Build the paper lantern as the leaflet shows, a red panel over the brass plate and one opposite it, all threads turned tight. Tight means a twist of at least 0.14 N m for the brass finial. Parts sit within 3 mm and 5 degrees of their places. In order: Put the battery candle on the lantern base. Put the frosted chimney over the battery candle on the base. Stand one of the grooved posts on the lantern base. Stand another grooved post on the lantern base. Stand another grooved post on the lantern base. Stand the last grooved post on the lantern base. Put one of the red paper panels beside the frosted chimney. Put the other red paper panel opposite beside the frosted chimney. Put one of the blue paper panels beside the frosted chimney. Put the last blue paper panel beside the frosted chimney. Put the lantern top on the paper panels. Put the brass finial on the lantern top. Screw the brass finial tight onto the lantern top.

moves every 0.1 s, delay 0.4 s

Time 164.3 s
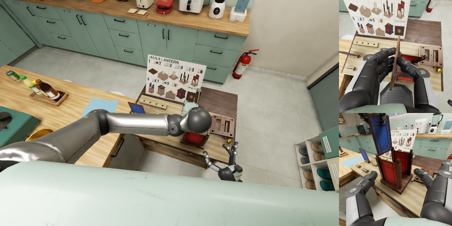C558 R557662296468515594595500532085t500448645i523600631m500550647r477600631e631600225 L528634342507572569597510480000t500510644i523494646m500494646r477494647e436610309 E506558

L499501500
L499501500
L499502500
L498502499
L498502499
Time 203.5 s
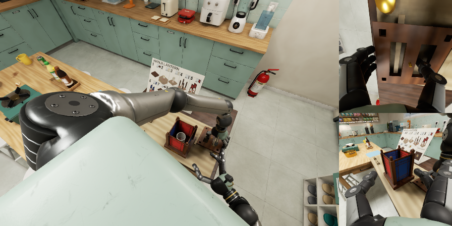C555 R541663293451515586587501549085t500448645i523600631m500550647r477600631e611608179 L578705338511599493414513550091t500556645i523448647m500447647r477448647e505599335 E542555

Li500499500m500500499r500499500
Lt500489500i500504500m500503500r500504500
Lt500479500i500510500m500507500r500510500
Lt500473498i500513499m500512500r500513499
L499498499i500513500m500512500r500513500
L499494499t500474498i500515499m500514499r500515499
L499487500
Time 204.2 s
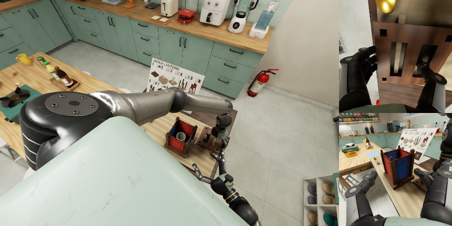C555 R541663293451515586587501549085t500448645i523600631m500550647r477600631e611608179 L578705338511599493414513550084t500553645i523452647m500452646r477452647e505599335 E542555

L499476500t500475498
L499466499
L499456500
L499448501500501500500
L500441504502506499500e496471520
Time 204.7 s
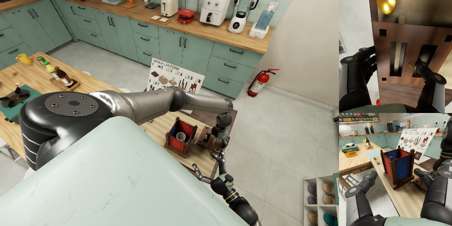C555 R541663293451515586587501549085t500448645i523600631m500550647r477600631e611608178 L578703338511599493414514550082t500553645i523453646m500453646r477453646e503598336 E542555

L500438507505512498500e499455524
L498436510508520497500e499441526
L494438512509527498500e495436523
L488440511509530499500e492440518
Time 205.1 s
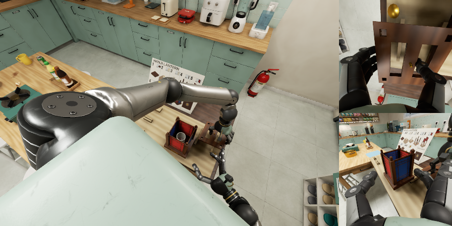C555 R541663293451515586587501549085t500448645i523600631m500550647r477600631e611607178 L578685338512599493414514550082t500553645i523453646m500453646r477453646e499593343 E542555

L481442508509530500500e485442515
L471446504509532501500e479441513
L461454500508533503500e474447509
L452463496506533504500e468456507
